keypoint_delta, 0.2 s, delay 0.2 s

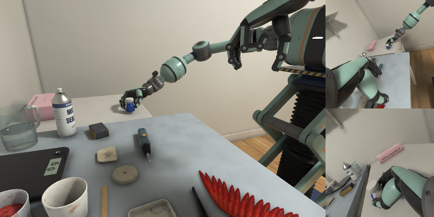R -145 270 785, -6 42 -91, -100 0 7, 34, tips 16 21 124, 23 70 125, 6 70 125, -10 43 56. L 200 42 404, 1 100 0, 87 -1 -50, 58, tips 15 -10 125, 23 -83 125, 6 -83 125, -10 -40 66. Camera 283, 0 34 94, 100 -1 0

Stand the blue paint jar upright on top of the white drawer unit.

R500510501486500500515500498t502530491i498485496m500489497r500500500 L500500500504500498496500502t500500500i500500500m500500500r500500500
